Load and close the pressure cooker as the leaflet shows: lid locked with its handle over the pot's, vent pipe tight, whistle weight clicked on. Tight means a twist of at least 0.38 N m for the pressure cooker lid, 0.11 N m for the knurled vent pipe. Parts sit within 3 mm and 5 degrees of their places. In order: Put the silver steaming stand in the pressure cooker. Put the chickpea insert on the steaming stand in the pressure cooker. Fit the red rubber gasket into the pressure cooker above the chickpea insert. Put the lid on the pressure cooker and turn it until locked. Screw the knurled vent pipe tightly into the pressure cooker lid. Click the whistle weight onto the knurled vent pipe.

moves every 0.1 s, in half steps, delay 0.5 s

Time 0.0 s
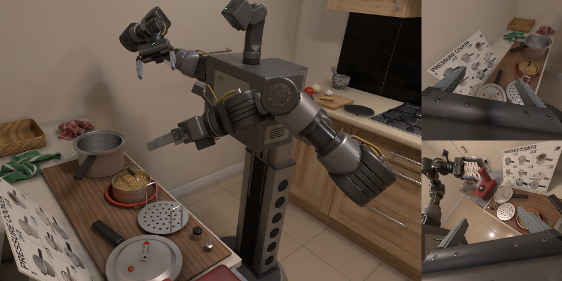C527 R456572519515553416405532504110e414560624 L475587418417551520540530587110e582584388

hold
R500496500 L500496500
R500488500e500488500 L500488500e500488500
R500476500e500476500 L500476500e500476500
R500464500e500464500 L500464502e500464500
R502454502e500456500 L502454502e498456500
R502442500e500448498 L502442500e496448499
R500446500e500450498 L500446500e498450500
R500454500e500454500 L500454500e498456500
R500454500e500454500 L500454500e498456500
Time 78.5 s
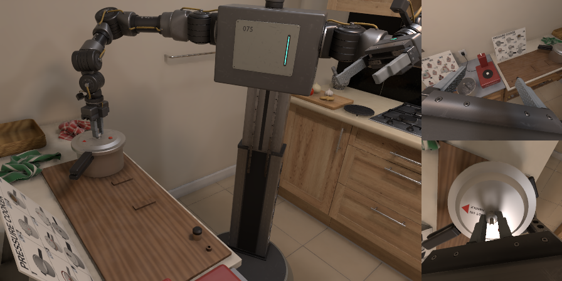C527 R393642536500600500532500595023e400542588 L577541410421551466480530593110e680538450

R500502500500616500500
R500502500500614500500
R500502500500616500500e498496498
R500502500500616500500
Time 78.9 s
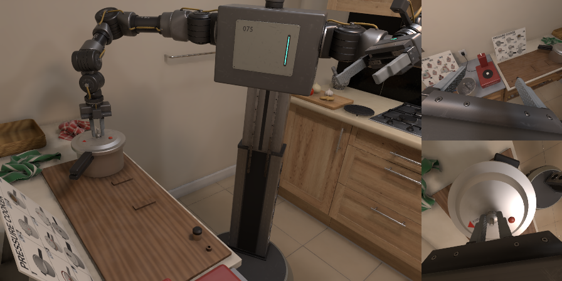C527 R394642536500600500594500534023e400542588 L577541410421551466480530593110e680538450

R500502500500616500500
R498502500500606500515
R498502500500570500510
R498502500500530500500
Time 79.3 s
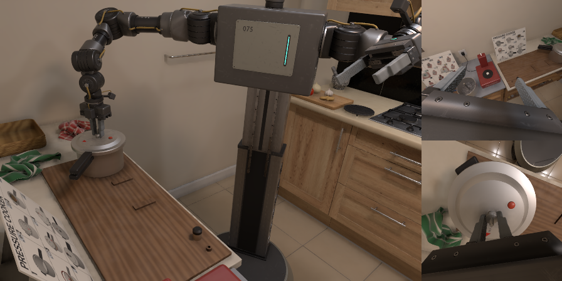C527 R394642536500600501591500458023e400542588 L577541410421551466480530593110e680538450

hold
R500500500500492500500
R502498500500454500500
R502498500500412500500
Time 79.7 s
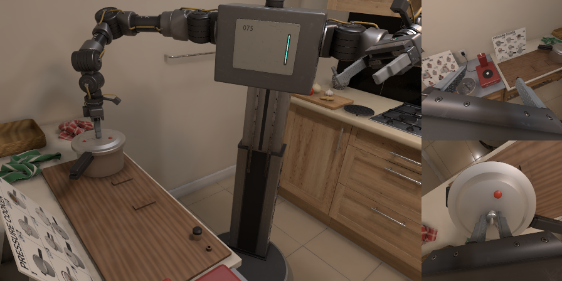C527 R394642536500600500534500406023e400542587 L577541410421551466480530593110e680538451

R502500500500388500500
R500500500500384500500
R500500500500384500500
R500500500500384500500
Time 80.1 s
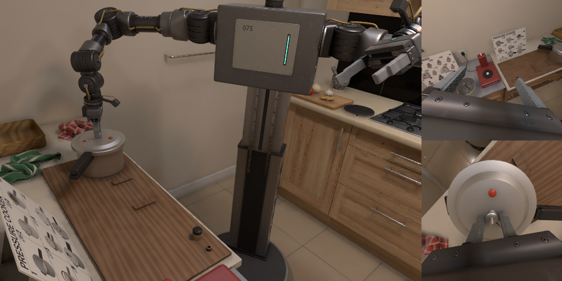C527 R393643536501600500522500402033e400542587 L576541410421551466480530593110e680538451

R500500500500384500500
R500500500500382500500
R500500500500384500500
R500500500500384500500
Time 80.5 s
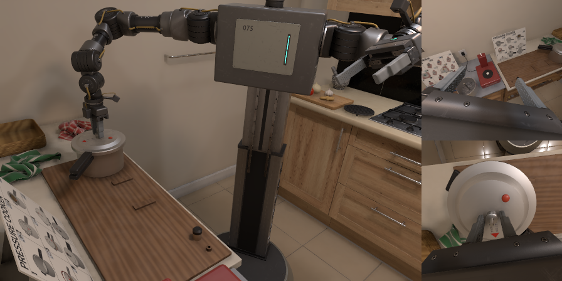C527 R394642536500600500579500439033e400542587 L577541410421551466480530593110e680538451

R500498500500382500500
R500500500500382500500
R500500502500382500500
R500500500500384500500
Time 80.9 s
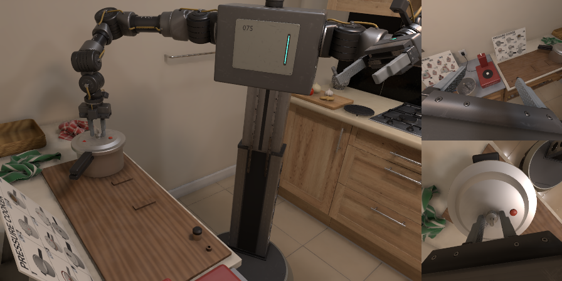C527 R394643536500600500600500505033e400542587 L576541410421551466480530593110e680538451

R500498500500382500500
R500500500500382500500
R500500500500384500500
R500500500500384500500
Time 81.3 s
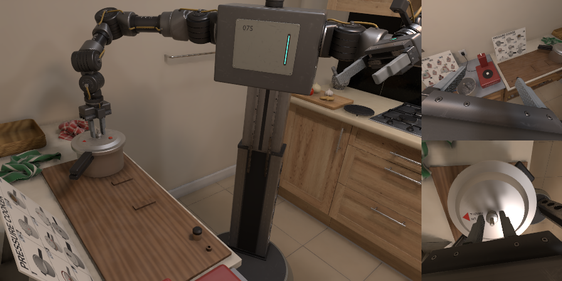C527 R394642536500600500557500582033e400542588 L576541410421551466480530593110e680538451

R500500500500382500500
R502500500500384500500
R502500500500384500500
R500500500500382500500e500500502
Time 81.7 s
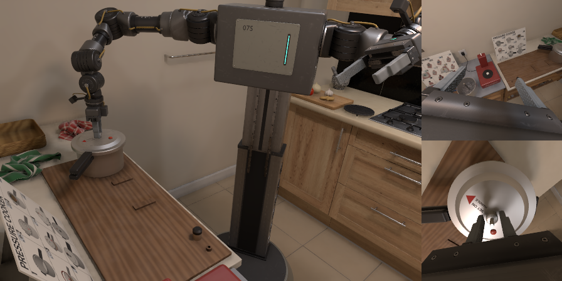C527 R393642536500600500489500599033e400542588 L576541410421551466480530593110e680538451

R498500500500380500500e498500502
R500500500500382500500e498500500
R500500500500382498500e498498500
R500500500500382498500
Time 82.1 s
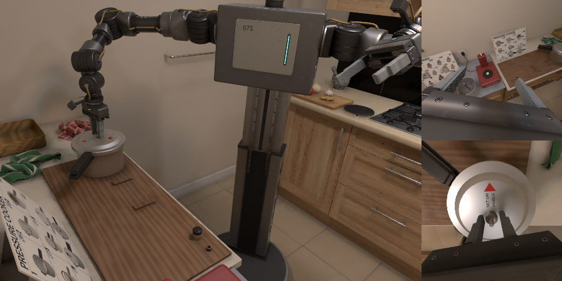C527 R394643536500600500415500553033e400542588 L576541410421551466480530593110e680538451

R500500500500382500500
R502500502500392500500
R502498500500428500500
R500498500e498500500
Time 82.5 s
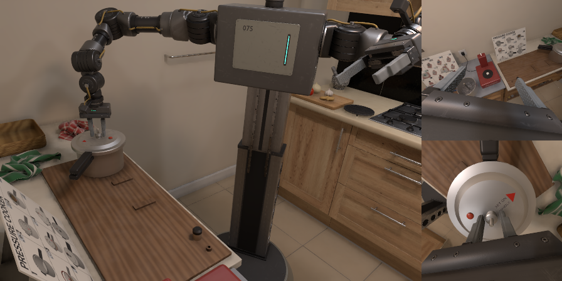C527 R394643536500600500403500475033e400542588 L576541410421551466480530593110e680538450

R500500500500494500500e498500500
R500500500500500500467e498500500
R500500500e498498500
Re498498500
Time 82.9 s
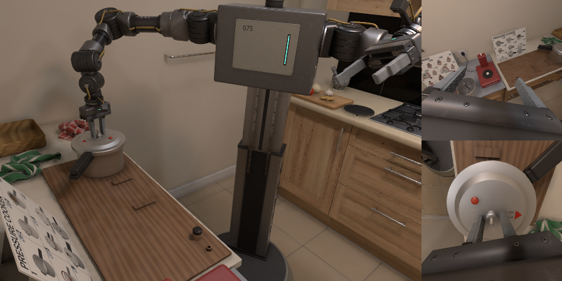C527 R394643536500600500450500413033e400542588 L576541410421551466480530593110e680538450

hold
hold
hold
hold
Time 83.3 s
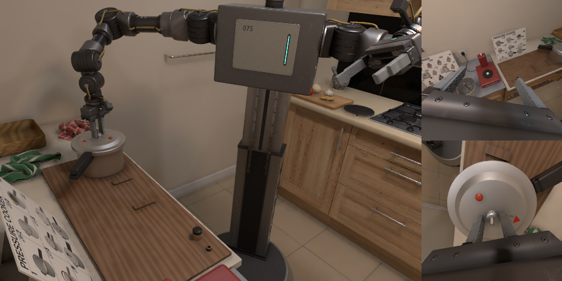C527 R394643536500600500463500407033e400542588 L576541410421551466480530593110e680538450

hold
R500500500500544500500
R500500500500590500500
R500500500500616500500
R500500500500618500500
R500500500500616500500
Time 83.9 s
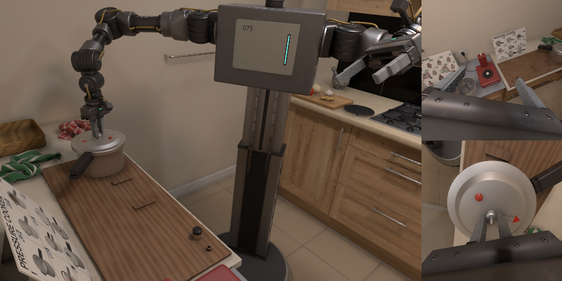C527 R394642536500600500463500407023e400542588 L576541410421551466480530593110e680538451

R500500500500616500500
R500500500500618500500
R500500500500616500500
R500500500500618500500
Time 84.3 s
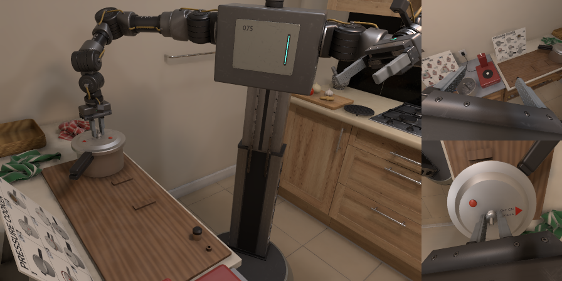C527 R394642536500600500423500436023e400542588 L576541410421551466480530593110e680538451

R500500500500618500500
R500500500500618500500
R500500500500616500500
R500500500500616500500
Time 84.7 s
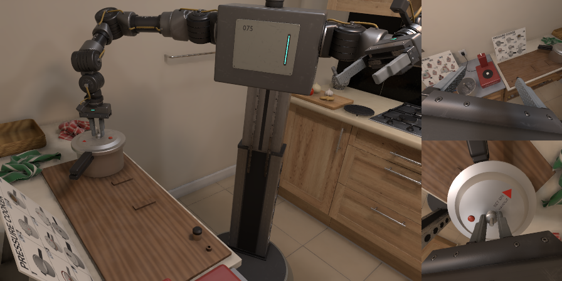C527 R394643536500600500401500511023e400542588 L576541410421551466480530593110e680538451

R500500500500618500500
R500500500500618500500
R500500500500616500500
R500500500500616500500
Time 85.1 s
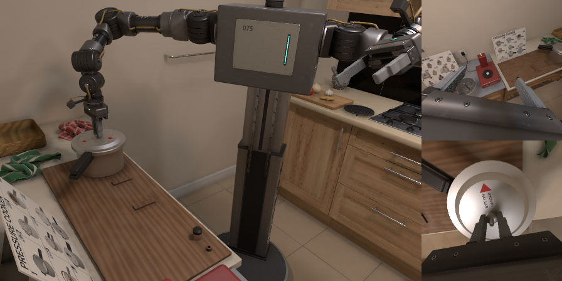C527 R394643536500600500440500580023e400542588 L576541410421551466480530593110e680538451

R500500500500618500500
R500500500500618500500
R500500500500618500500
R500500500500618500500
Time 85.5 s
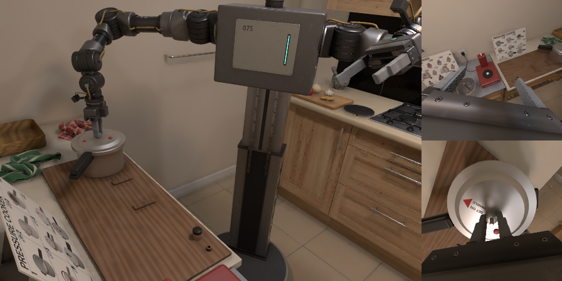C527 R394643536500600500507500600023e400542588 L576541410421551466480530593110e680538451

R500500500500618500500
R500500500500618500500
R500500500500616500500
R500500500500616500500
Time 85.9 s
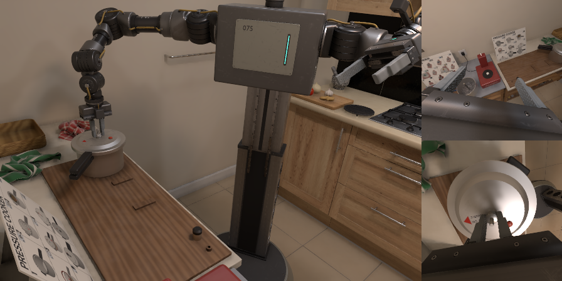C527 R394643536500600500583500556023e400542588 L576541410421551466480530593110e680538451

R500500500500618500500
R500500500500618500500
R500500500500610500515
R500500500500572500510
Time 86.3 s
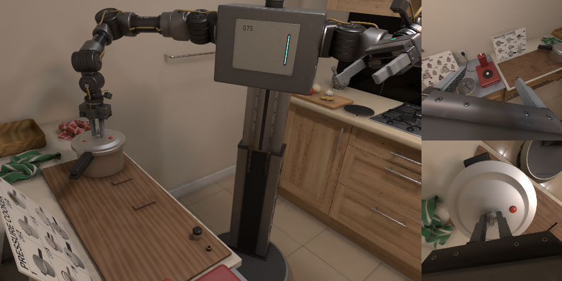C527 R394643536500600500598500478023e400542588 L576541410421551466480530593110e680538451

R500500500500532500500
hold
R500500500500492500500
R500500500500454500500
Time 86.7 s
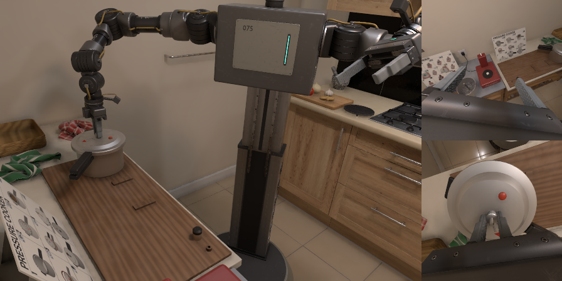C527 R394643536500600500552500414023e400543588 L576541410421551466480530593110e680538450

R500500500500412500500
R500500500500388500500
R500500500500384500500
R500500500500384500500
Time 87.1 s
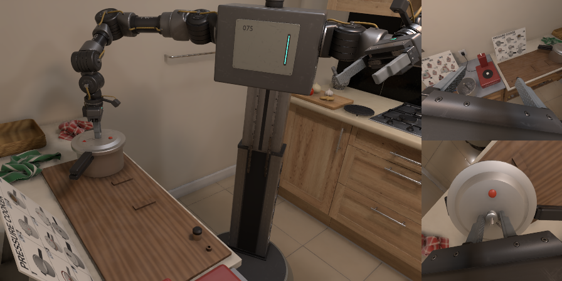C527 R394643536500600500521500402033e400543588 L576541410421551466480530593110e680538451

R500500500500380500500
R500500500500382500500
R500500502500384500500
R500500502500384500500e498492498
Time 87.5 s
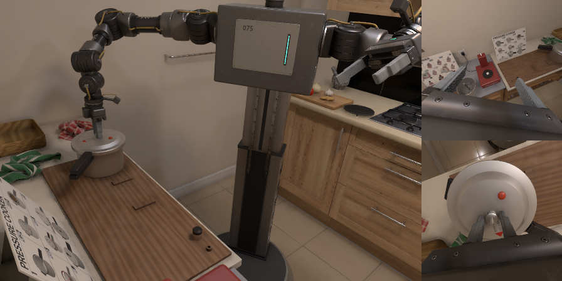C527 R393643536500600500565500424033e400543588 L576541410421551466480530593110e680538451

R500500500500382500500
R500498498500382500500
R502500500502384500500
R500498500500382500500
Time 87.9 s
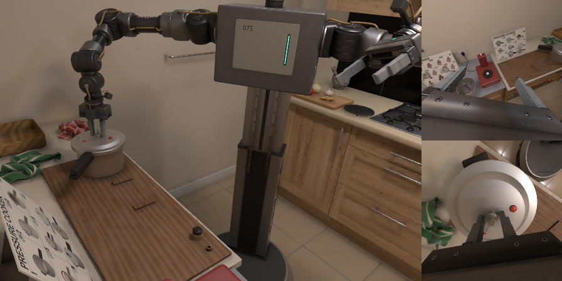C527 R393643536500600500600500495033e400543588 L576541410421551466480530593110e680538451

R500500500500382500500
R500500502500384500500
R500500500500384500500
R500500500500382500500
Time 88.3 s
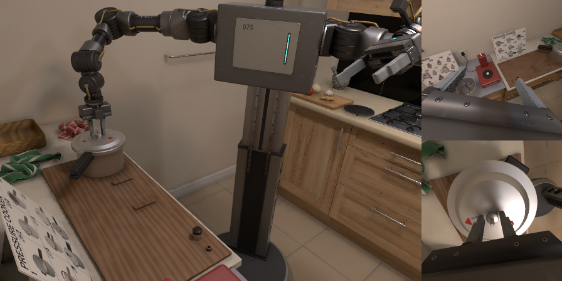C527 R393643536500600500579500561033e400542587 L576540410421551466480530593110e680537451

R500500500500384500500
R502500500500384500500
R502500500500382500500
R500500500500382500500
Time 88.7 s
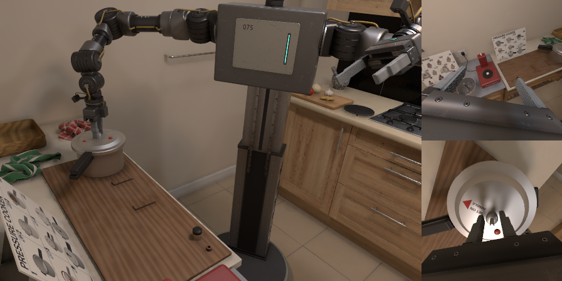C527 R393643536500600500500500600033e400542587 L576541410421551466480530593110e680537451

R500498500500382500500
R500500500500384500500
R500500502500382500500
R500500500500384498500
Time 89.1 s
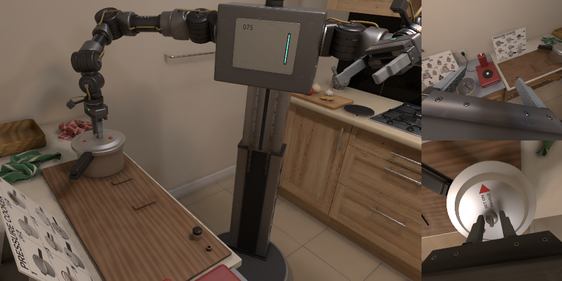C527 R394643536500600500428500569033e400542587 L576541410421551466480530593110e680537451

R500498500500384498500
R500500500500384500500
R500500502500390500500
R500500500500426500500
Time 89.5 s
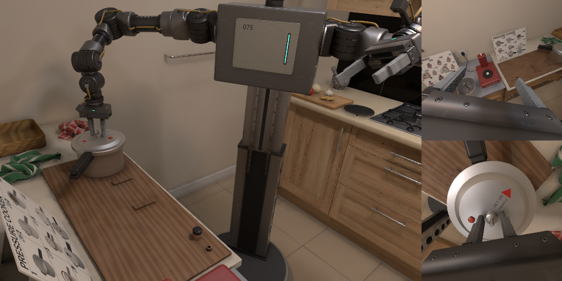C527 R394643536500600500400500494033e400542588 L576541410421551466480530593110e680537451

hold
hold
R500500500500500500467
hold
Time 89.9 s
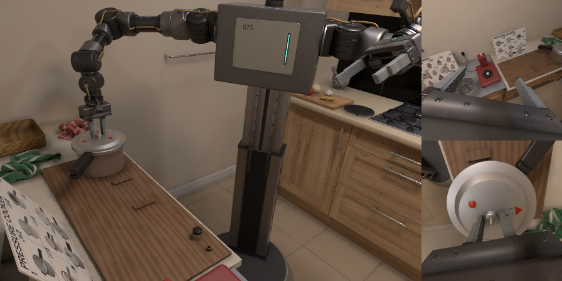C527 R394643536500600500435500424033e400542588 L576541410421551466480530593110e680537451

hold
hold
hold
hold
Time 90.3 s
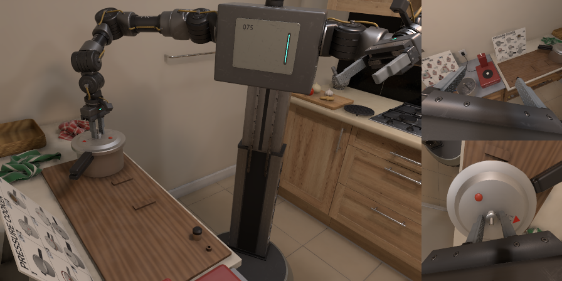C527 R394643536500600500463500407033e400542588 L576541410421551466480530593110e680537451

R500494500500546500500 L500494500
R500494500500590500500
R500494500500616500500
R500494500500618500500
R500494500500620500500
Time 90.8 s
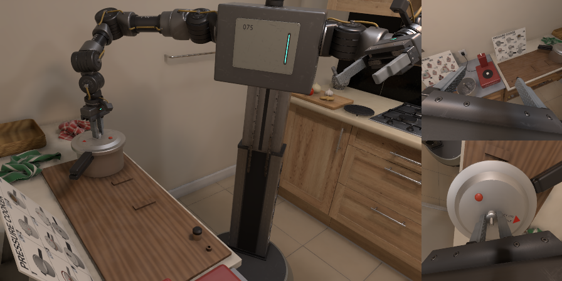C527 R394643536500600500463500407023e400542588 L576541410421551466480530593110e680537451

R500494500500618500500
R500494500500618500500
R500494500500618502500
R500494500500616502500
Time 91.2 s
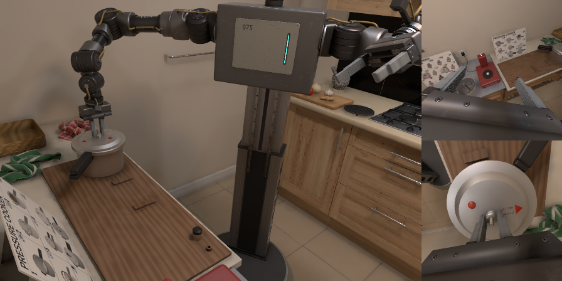C527 R394643536500600500418501443023e400542588 L576540410421551466480530593110e680537450

R500494500500616500500
R500494500500618500500
R498494500500618502500
R498494500500616502500
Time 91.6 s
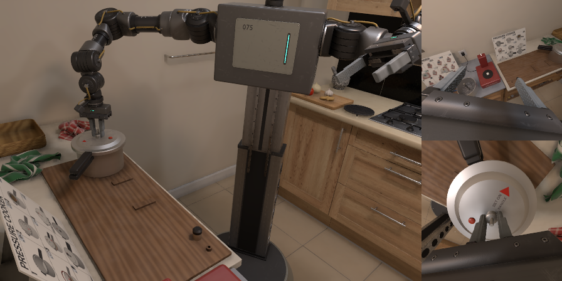C527 R394643536501600500402500522023e400542588 L576540410421551466480530593110e680537450

R498494500500618502500
R498494500500618500500
R498494500500618500500
R498494500502618502500
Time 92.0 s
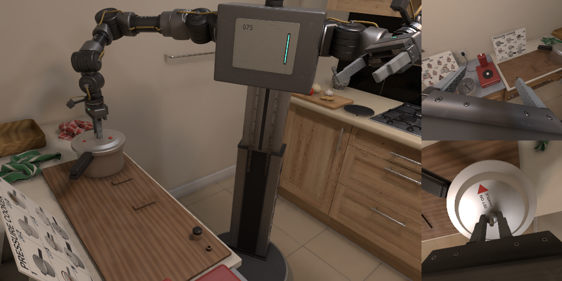C527 R394643536500600500448500586023e400542588 L576540410421551466480530593110e680537450

R498494500502618502500
R500494500500618500500
R500494500500618500500
R500494500500618500500
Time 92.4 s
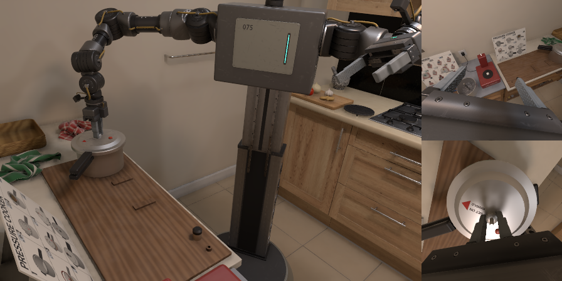C527 R394643536500600500516500599023e400542588 L576540410421551466480530593110e680537450

R500494500500618500500
R500494500500618500500
R500494500500616500500
R500494500500618500500
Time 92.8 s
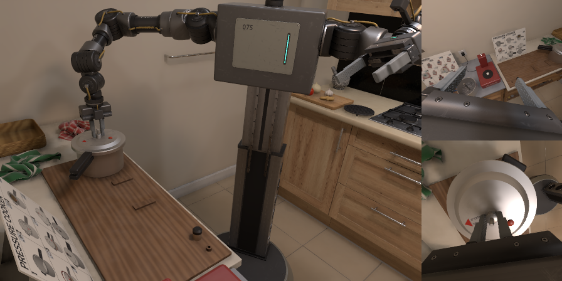C527 R394643536500600500588500547023e400543588 L576540410421551466480530593110e680537450

R500494500500616500500
R500494500500618500500
R500494500500610500515
R500494500500572500510
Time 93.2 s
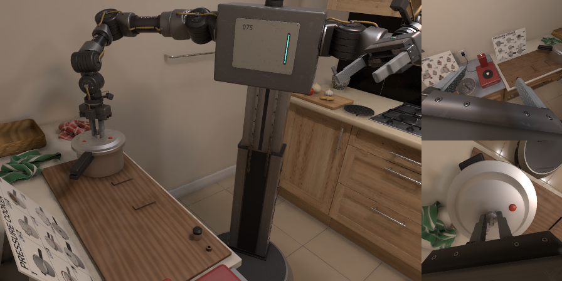C527 R394643536500600500595500469023e400543588 L576540410421551466480530593110e680537450

R500494500500530500500
hold
R504500501500492500500
R502502500500454500500
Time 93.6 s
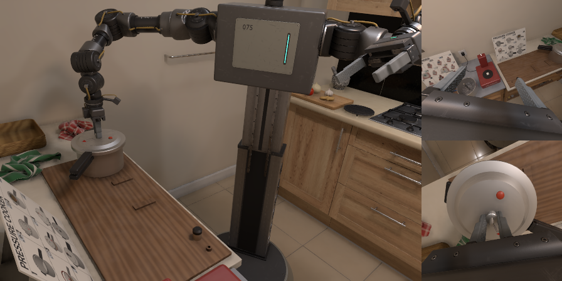C527 R394643536500600500543500410023e400543588 L576540410421551466480530593110e680537450

R500502502500414500500
R500500500500388500500
R500500500500384500500
R502500500502382500500
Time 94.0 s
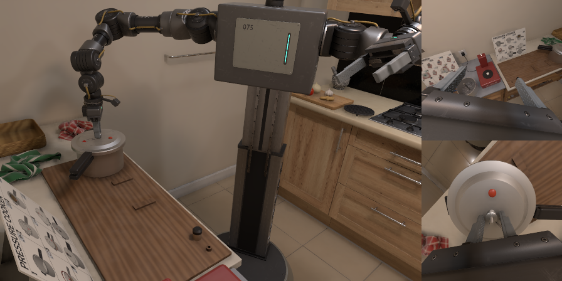C527 R393642536500600500522500402033e400543588 L576540410421551466480530593110e680537451

R502500500502382500500
R500500500500382500500 L500500500
R500500502500382500500
R500500502500382500500
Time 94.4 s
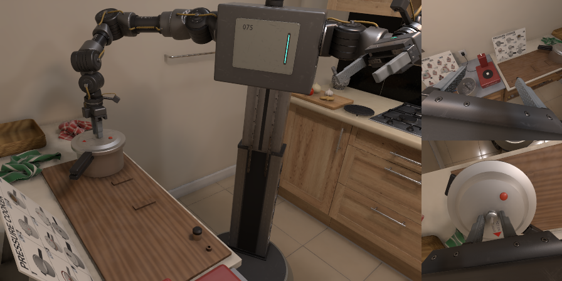C527 R393643536500600500565500424033e400543588 L576540410421551466480530593110e680537451

R500498500500384500500
R500498500500382500500
R500500500500382500500
R500500500500382500500
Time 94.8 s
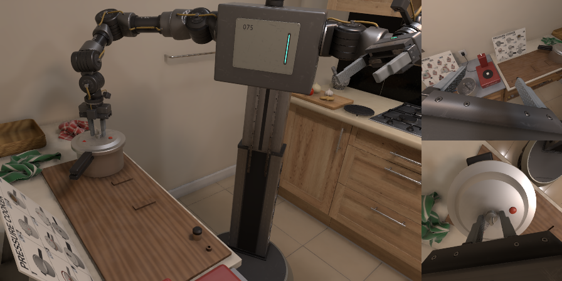C527 R394643536500600500600500505033e400543588 L576540410421551466480530593110e680537451

R500500500500382500500
R500500500500382500500
R500500500500382500500
R500500500500382500500
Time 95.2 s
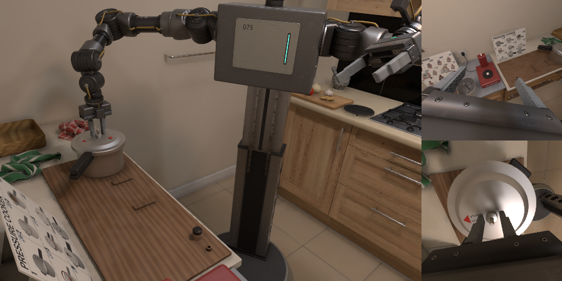C527 R394642536500600500565500576033e400543588 L576540410421551466480530593110e680537451

R500500500500382500500
R500500500500382500500
R500498500500384500500
R500498500500384500500
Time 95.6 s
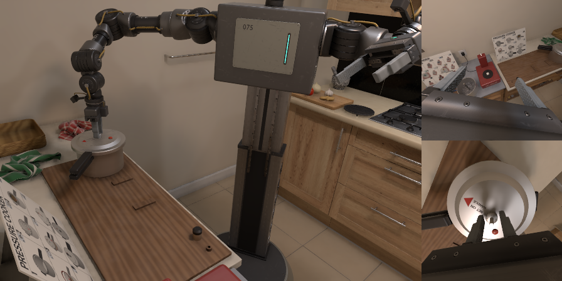C527 R394643536500600500500500600033e400543588 L576540410421551466480530593110e680537451

R500500500500384500500e498492498
R500500500500384500500
R500498498500374500500
R502500502500374498500
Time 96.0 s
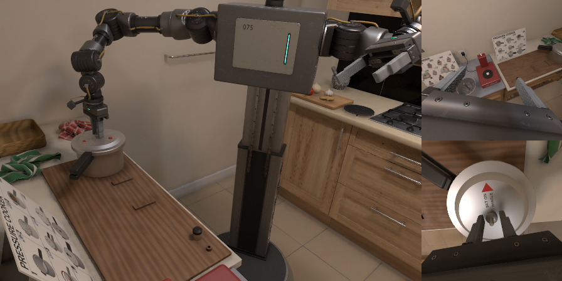C527 R394643536500600500420500561033e400543588 L576540410421551466480530593110e680537451

R502500502500382498500
R500500500500384500500
R500500500500392500500
R500500500500428500500
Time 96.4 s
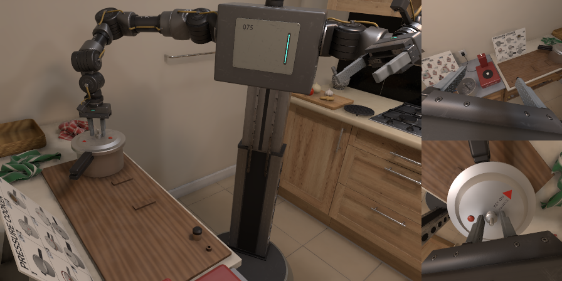C527 R393642536500600500401500486033e400542588 L576540410421551466480530593110e680537451

R500500500500468500500
hold
R500500500500500500467
hold
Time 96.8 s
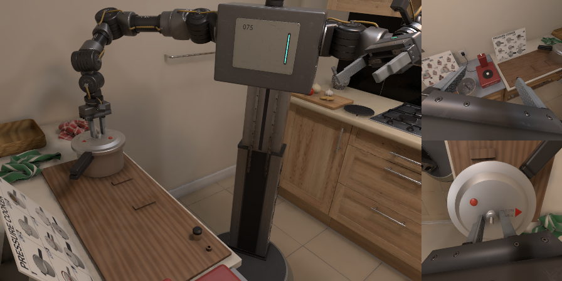C527 R394642536500600500443500418033e400542588 L576540410421551466480530593110e680537451

hold
hold
hold
hold
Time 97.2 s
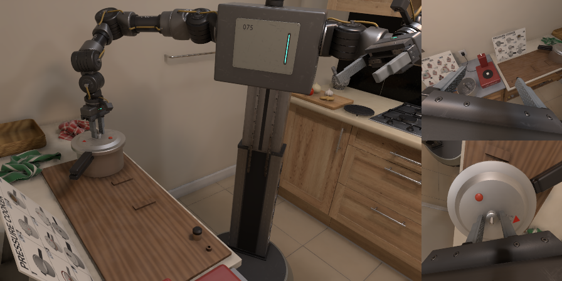C527 R394643536500600500463500407033e400542588 L576540410421551466480530593110e680537451

hold
hold
R500502500
R500504500
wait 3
R500504500500544500504
R500504500500588500500
R500504500500616500500
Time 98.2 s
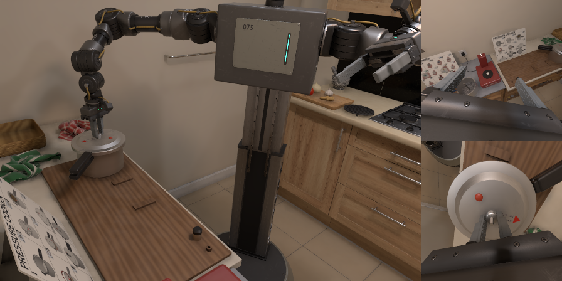C527 R394643536500600500463500407023e400542588 L577540410421551466480530593110e680537451

R500504500500618500500
R500504500500618500500
R500504500500616500500
R500504500500616500500
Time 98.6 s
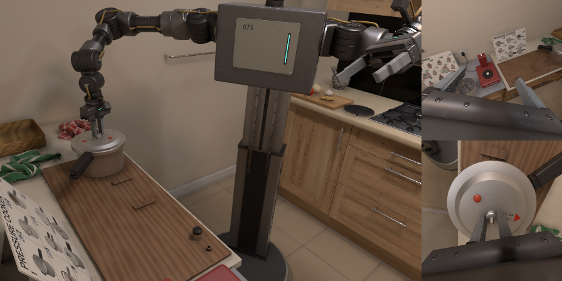C527 R394643536500600500455500411023e400542588 L577540410421551466480530593110e680537451

R500504500500618500500
R500504500500618500500
R500504500500618500500
R500504500500618500500
